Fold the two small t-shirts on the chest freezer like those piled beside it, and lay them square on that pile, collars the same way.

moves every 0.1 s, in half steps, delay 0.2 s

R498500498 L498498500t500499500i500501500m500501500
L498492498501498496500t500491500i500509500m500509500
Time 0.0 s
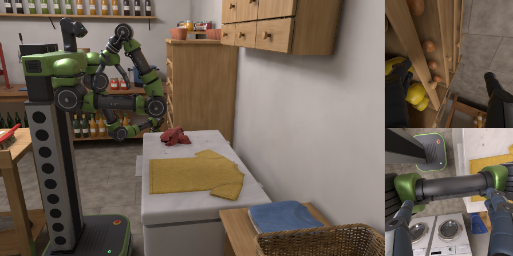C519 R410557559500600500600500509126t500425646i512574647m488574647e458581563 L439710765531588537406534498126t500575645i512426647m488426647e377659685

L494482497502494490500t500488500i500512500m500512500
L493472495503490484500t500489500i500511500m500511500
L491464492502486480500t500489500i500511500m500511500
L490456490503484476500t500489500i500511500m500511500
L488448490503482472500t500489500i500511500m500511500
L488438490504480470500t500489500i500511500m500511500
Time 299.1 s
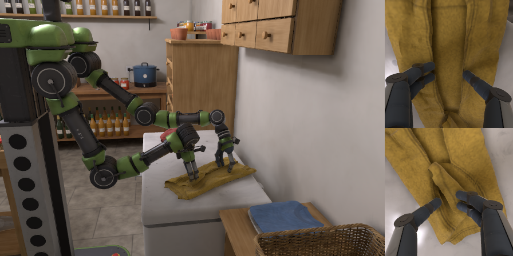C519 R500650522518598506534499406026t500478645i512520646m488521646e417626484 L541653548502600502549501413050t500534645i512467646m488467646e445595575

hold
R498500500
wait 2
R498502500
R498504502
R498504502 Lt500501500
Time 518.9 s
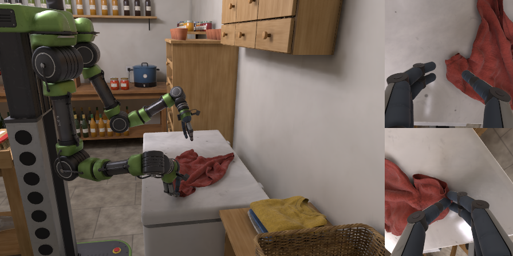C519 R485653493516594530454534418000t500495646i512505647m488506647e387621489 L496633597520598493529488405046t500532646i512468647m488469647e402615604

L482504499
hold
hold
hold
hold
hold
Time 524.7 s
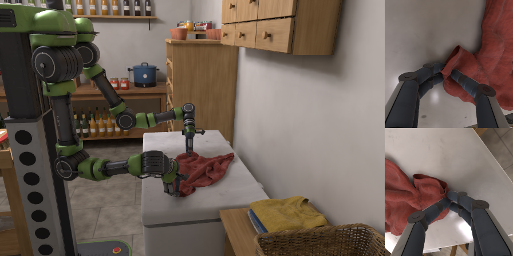C519 R485652494516594530454534418000t500495646i512505647m488506647e387621489 L499655592502597477507477403007t500510646i512486646m488485646e412611606

Lt500494500i500504501m500503501
Lt500494499i500505500m500504500
Lt500495499i500505500m500505500
Lt500499499i500506500m500505500
Li500507499m500506500
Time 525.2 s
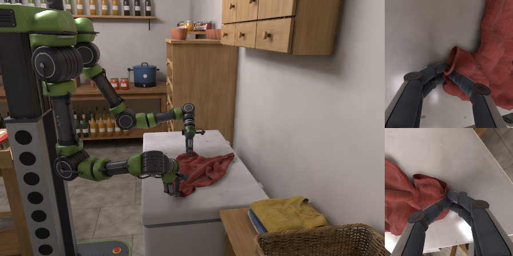C519 R485652493516594530454534418000t500495646i512505647m488506647e387621489 L499655591502597476507476403000t500505646i512490647m488489647e412611606

Li500507499m500506499
Li500507499m500507499
Lt500495498i500504498m500504498
L494498501498498500500t500484492i500512494m500511494
L489494504498494500500t500474485i500520489m500519490
L486486508496490499500t500470481i500524487m500523488
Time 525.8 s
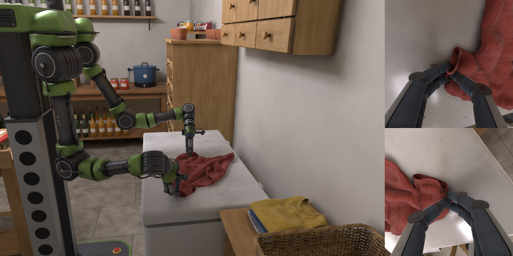C519 R485652494516594530454534418000t500495646i512505647m488506647e387621489 L498655592502597476507476403000t500508647i512494648m488494647e412611606

L484482509496488499500m500522488
L482478511496486499500
L479478512494484499500
L475478514494482499500
L473480515494480499500
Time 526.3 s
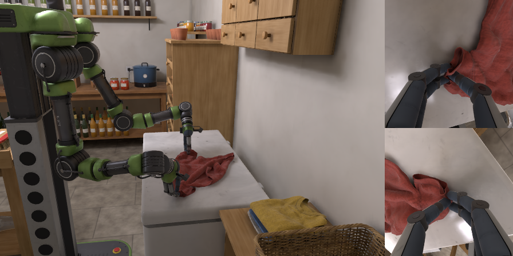C519 R485652493516594530454534418000t500495646i512505647m488506647e387621489 L496652593504596474515473405000t500506646i512494647m488496646e407613606

L468484518494480499500
L464490518494478499500
L460494517494478499500
L458498518496476499500
L456500518496476499500
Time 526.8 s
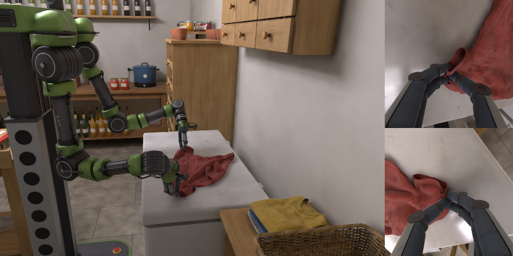C519 R485652494516594530454534418000t500495646i512505647m488506647e387621489 L489649597509595471529469409000t500506646i512494647m488496646e397617606

L453502520498476500500
L452502519498478500500
L452504519498478500500
L452506519498480498500
L452506517498480498500
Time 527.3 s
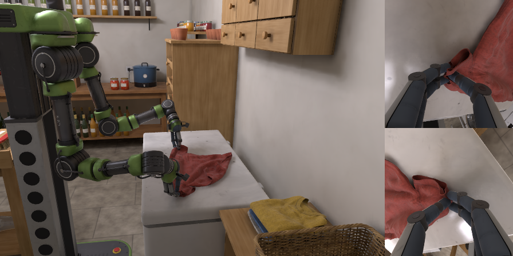C519 R485652494516594530454534418000t500495646i512505647m488506647e387621489 L481649600514595471542467415000t500506646i512494647m488496646e387619604

L452508515498482500500
L457508514500482500500
L461508513500484500500
L465508512500488500500
L474506507500492500500
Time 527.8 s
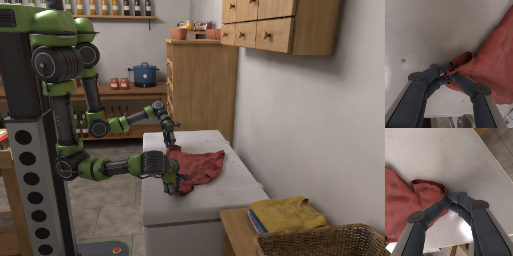C519 R485652494516594530454534418000t500495646i512505647m488506647e387621489 L472651604519594472554466423000t500506646i512494647m488496646e374621600

L485502505
hold
hold
hold
hold
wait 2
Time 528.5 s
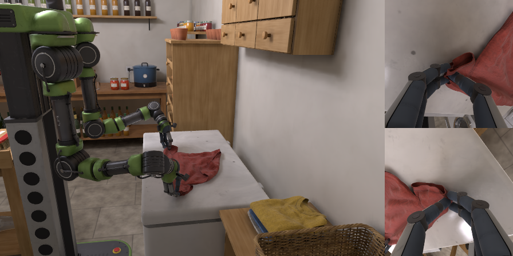C519 R485653494516594530454534418000t500495646i512505647m488506647e387621489 L469652605520594473556466425000t500506646i512494647m488496646e370621598

R494494499501500496500 L492494498499498496500
R490488498501496494500 L486488497499498494500
R484482497502494492500 L478484496500498490500
R480480496502492490500 L474480495500498488500
R478478496502492488500 L471480494500498488500
R477478494503492486500 L469480494499498485500
R473478493503490486500 L467482494499498484500
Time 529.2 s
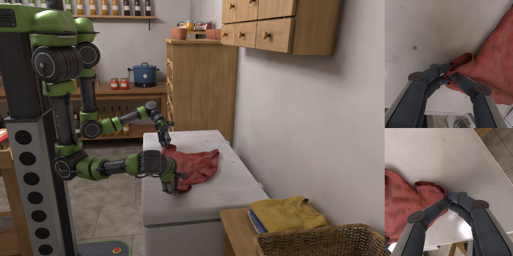C519 R483650493520593531459537417000t500495646i512505647m488506647e384621490 L466649604526593473555463425000t500506646i512494647m488496646e364621595

R469480492505488487500 L463484493499498484500
R465482491505488485500 L459486490499498482500
R461488491505488485500 L457490490501498482500
R457492490503492484500 L453496489501498484500
R453496489503494484500 L453500489501498486500
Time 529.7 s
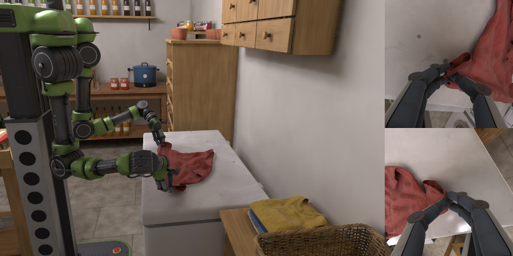C519 R477646492527590535469543415000t500495646i512505647m488506647e379621492 L459646603537589473552456426000t500506645i512494647m488496646e354619589

R448500486503498484500 L465500491
R446502486503498486500
R459502490502500490500
hold
hold
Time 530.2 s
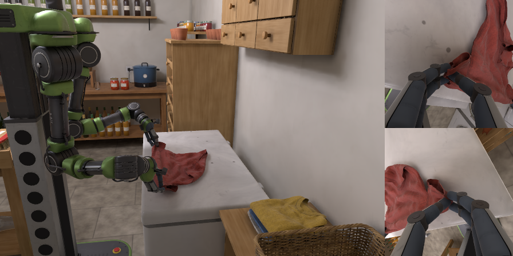C519 R469645489534586538476547415000t500495646i512505647m488506647e372620497 L452646601543586474549453427000t500506645i512494647m488496646e347617583

hold
hold
R500504498 L500504500
R504510501498500502500 L500508500
R510514502497500504500 L502514500502500500500
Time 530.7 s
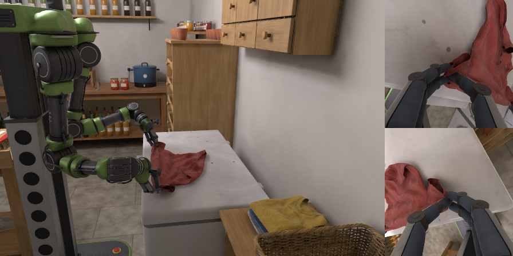C519 R466646489536585539477548415000t500495646i512505647m488506647e370619499 L452646601543586474549453427000t500506645i512494647m488496646e347617583

R512518502499500504500 L502516500
R514520501499500506500 L502520500
R514522501 L502520500500500502500
R512520502499500504500 L502518500
R510516502499500504500 L500514500
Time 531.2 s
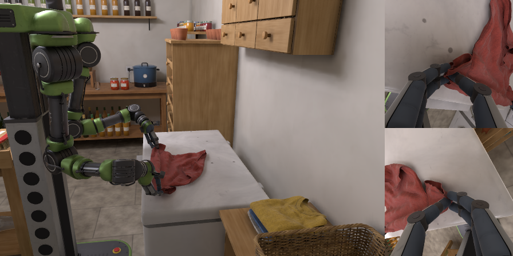C519 R469650489533586538476547415000t500495646i512505647m488506647e372620497 L453650601543587474549454426000t500506645i512494647m488496646e347617584

L500510500
hold
hold
hold
hold
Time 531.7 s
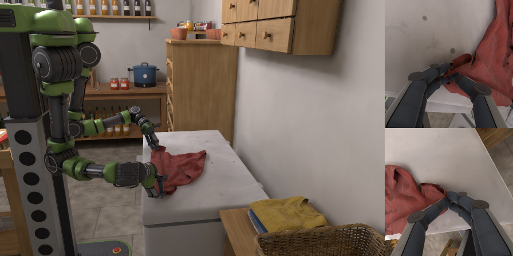C519 R470652489532587537475546415000t500495646i512505647m488506647e373620496 L453652601542587474549454426000t500506645i512494647m488496646e347617584

B492500500
B477500500
B463500500
B457500501
B461500501
B474500500
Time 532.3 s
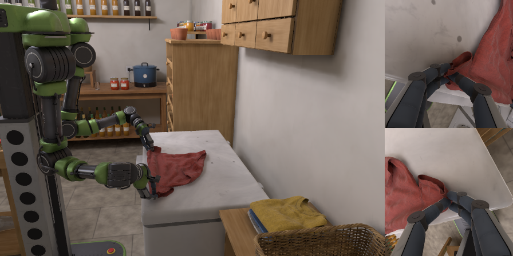C519 R457652488532587538475546415000t500495646i512505647m488506647e360620495 L440652599542587474549454426000t500506645i512494647m488496646e333617582

hold
hold
hold
hold
hold
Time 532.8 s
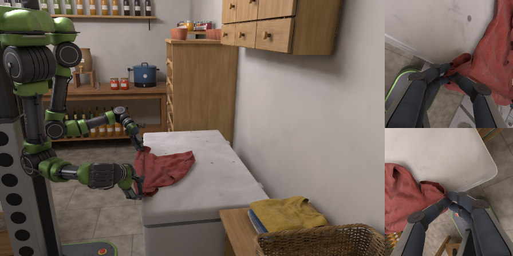C519 R451652487532587537475546415000t500495646i512505647m488506647e354620493 L434652598542587474549454426000t500506645i512494647m488496646e327617582

hold
hold
hold
hold
hold
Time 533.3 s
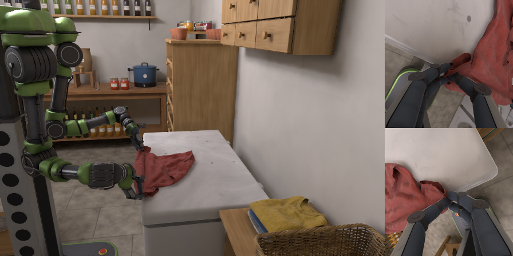C519 R450652487532587538475546415000t500495646i512505647m488506647e354620494 L433652598543587474549454426000t500506645i512494647m488496646e327617581

hold
hold
R494500501 L494500499
R493504505 L494502497
R491506506 L494504497
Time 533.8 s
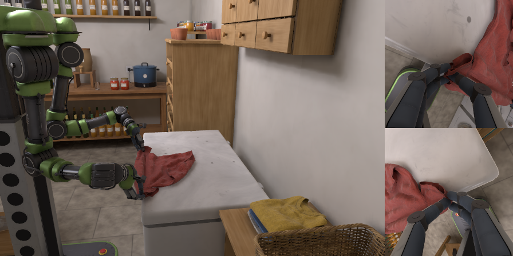C519 R450652487532587538475546415000t500495646i512505647m488506647e354620494 L433652598542587474549454426000t500506645i512494647m488496646e327617581

R490506508
R491504506
hold
hold
hold
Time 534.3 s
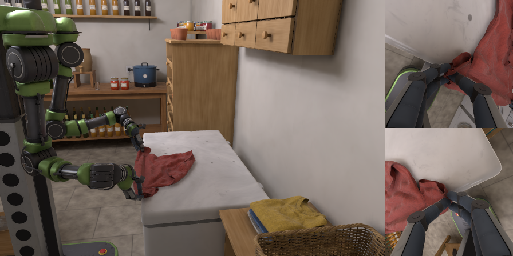C519 R449653488532587537475546415000t500495646i512505647m488506647e352619495 L433652597542587474549454426000t500506645i512494647m488496646e326617581

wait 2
B501500500
B509500500
B523500500
B536500500
B541500500
B538500500
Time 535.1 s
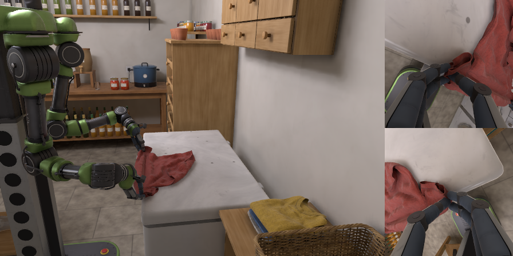C519 R453652489533587538475546415000t500495646i512505647m488506647e360619496 L437652598543586474549453426000t500506645i512494647m488496646e335617582

B526500500
hold
hold
hold
hold
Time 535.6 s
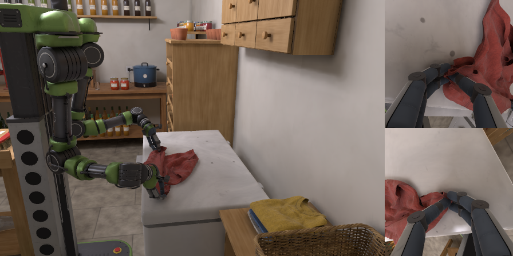C519 R470654491531587537475546415000t500495646i512505647m488506647e371619498 L454653600542587474550454426000t500506645i512494647m488496646e346616583

R510504500500500500500 L508504502
hold
hold
hold
hold
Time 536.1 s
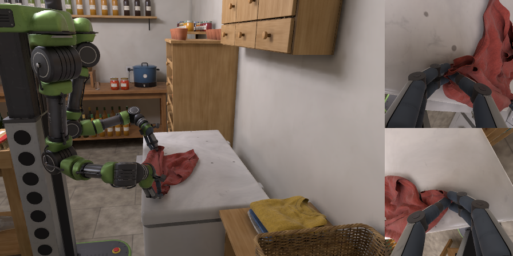C519 R469653491532587538475546415000t500495646i512505647m488506647e371619497 L452653600542587474549454426000t500506645i512494647m488496646e346617584

hold
hold
hold
R508500502500500502500 L506500503500500502500
R514500503499500504500 L513500505499500504500
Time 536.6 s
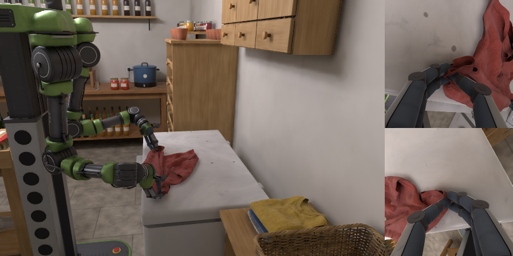C519 R468653491532587538475546415000t500495646i512505647m488506647e371619497 L452652600542587474549454426000t500506645i512494647m488496646e346617584

R522498504499500506500 L521500508499500506500
R528498505499500506500 L527500509499500506500
R534498504498500508500 L531502510498500508500
R535500507498500508500 L533502510498500508500
R536500505498500508500 L532502512498500508500
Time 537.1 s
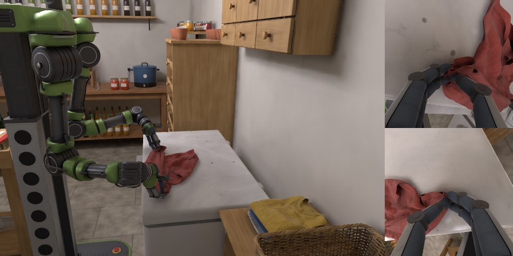C519 R471653491530588537474545415000t500495646i512505647m488506647e374620495 L455653601540588473551455427000t500506645i512494647m488496646e349618586

R533500506498500508500 L530500512498500508500
R529498506499500506500 L527500509500500508500
R526498505499500506500 L521500508
L513500505499500504500
hold
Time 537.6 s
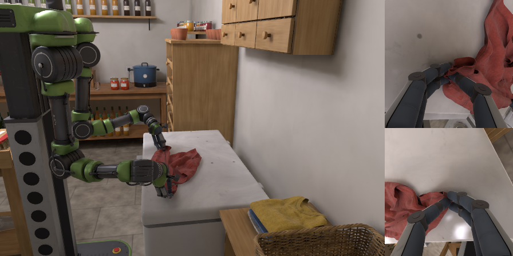C519 R479653493524590536472542414000t500495646i512505647m488506647e382621491 L462653603534590472553457427000t500506645i512494647m488496646e358620592

R500498500
hold
hold
hold
R500500500495500503500t500526483i500479488m500480489
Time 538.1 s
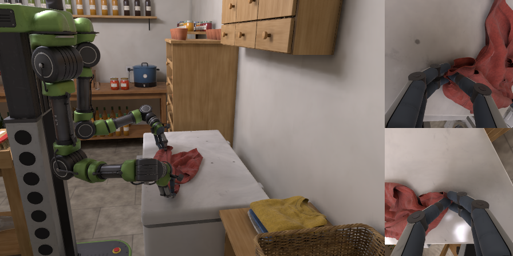C519 R481653493523590536471542414000t500495646i512505647m488506647e383621490 L463653604533590472554458427000t500506645i512494647m488496646e359620593

R500502500491502506500t500509493i500494495m500494495
R500502500488502510500t500488499i500513499m500512499
R498502498486502510500t500480500i500514499m500515499
R499502496486500510500t500476501i500522500m500522501
R497502495486500510500t500485501i500515501m500514501
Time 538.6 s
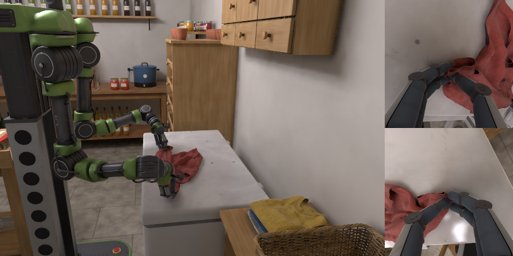C519 R481654493520593532469537412002t500491644i512510646m488510645e384621490 L463653604533590472554458427000t500506645i512494647m488496646e359620593

R497502493486500511500t500494500i500508500
R495504493486500511500i500502500
R498504491486500511500t500501500m500505501
R496504491486502510500i500502501m500506501
R496502491486502510500
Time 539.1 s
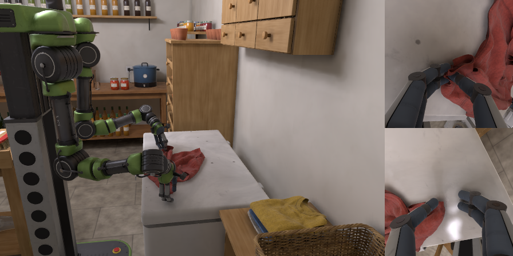C519 R480654492513597522466525409035t500472645i512525646m488523646e386621489 L463653604533590472554458427000t500506645i512494647m488496646e359620593

R495500493484500509500m500506502
R497500493484500511500m500506502
R497496493486500510500i500502501
R497478493491500506500
R498458491495500503500i500499500
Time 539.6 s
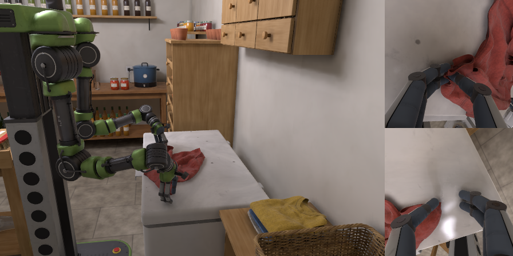C519 R480655490505599510464511407037t500473645i512527647m488528647e389621488 L463653604533590472554458427000t500506645i512494647m488496646e359620593

R499442494m500498499
R499438496m500496499
R499442504499494496500
R499450514496486489500
R502456533493480482500
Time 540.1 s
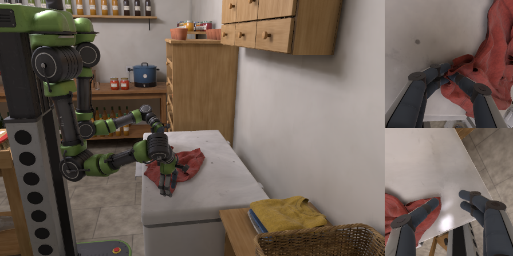C519 R480646489503600508464509407037t500473645i512526647m488528647e392621487 L463653604533590472554458427000t500506645i512494647m488496646e359620593

R506460554494476477500
R510466577493472474500
R513470594493470474500
R513476604493468472500
R512480608493468474500
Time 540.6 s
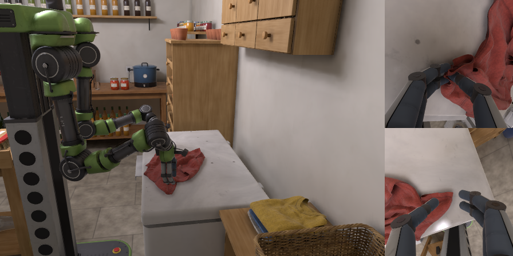C519 R482637500518598504482508402036t500473645i512526647m488526647e392621488 L463653604533590472554458427000t500506645i512494647m488496646e359620593

R509488603488468477500
R508494597485466481500
R507498591482466486500
R508498585482464488500
R507500583481466490500
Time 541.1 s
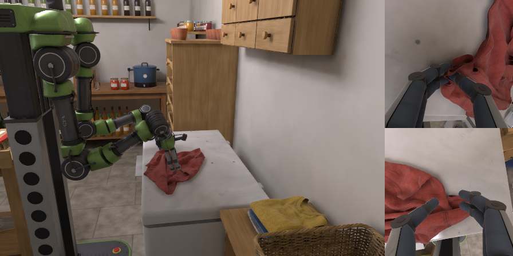C519 R485634521532595501507499400036t500473645i512526647m488526647e392621490 L463653604533590472554458427000t500506645i512494647m488496646e359620593

R505500578481468492500
R502502574481470492500
R501502567481470492500
R500502563483472493500
R501502557485476493500
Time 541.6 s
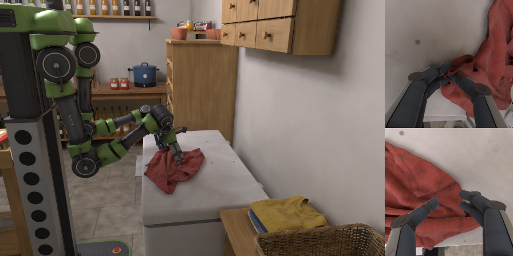C519 R486635536537593497527486405036t500473645i512526647m488526647e398620493 L463653604533590472554458427000t500506645i512494647m488496646e359620593

R501504549487478495500
R500504543491482496500
R499502528494488497500
hold
hold
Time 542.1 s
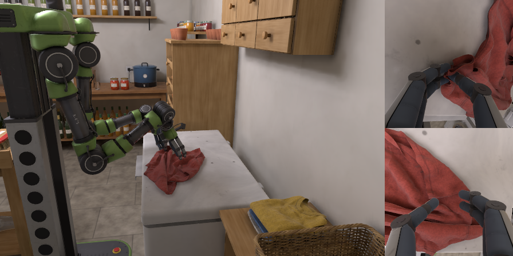C519 R487636547542591494541475412036t500473645i512526647m488526647e403619498 L463653604533590472554458427000t500506645i512494647m488496646e359620593

R498498500
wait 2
R501502506502498502500t500502499i500497499m500498499
R502506513501494504500t500507498i500493498m500494498
R505512517502492509500t500503499i500497499m500498499
R504516521504490509500t500507498i500494498m500494499
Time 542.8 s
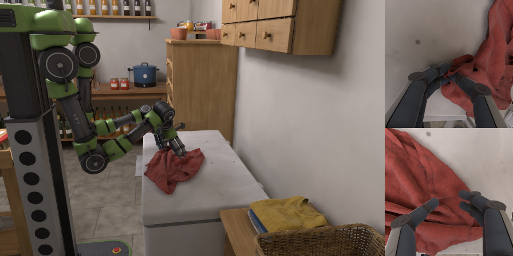C519 R487636548542591494543475413034t500474645i512525647m488525646e403619499 L463653604533590472554458427000t500506645i512494647m488496646e359620593

R506522522506488511500t500497501i500502501m500501501
R504526521506488511500i500503501
R504530519508486514500t500496502 L498498500
R503534517508486514500
R502538511508486514500
